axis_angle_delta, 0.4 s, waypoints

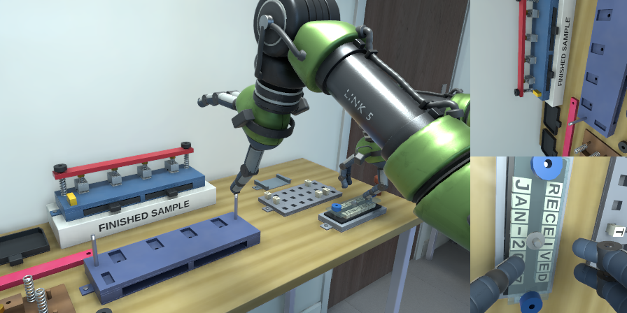R 573 -225 81, 30 1 -95, 93 22 30, 40, tips 0 -29 146, 12 28 147, -12 28 146. L 520 221 290, 83 0 -55, -55 0 -83, 126, tips 0 75 145, 12 -74 147, -12 -74 147. Base. Camera 42 534 471, 77 -54 -34, -57 -82 2

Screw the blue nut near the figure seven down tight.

right position: 0.0 -2.7 0.1; rotation: -0.29 0.06 0.96 58.7; gripper: 3.9; thumb: 0.0 0.0 0.0; index: 0.0 0.1 0.0; middle: 0.0 0.1 0.0
left position: -0.1 0.0 0.0
base: 0.1 0.0 0.0
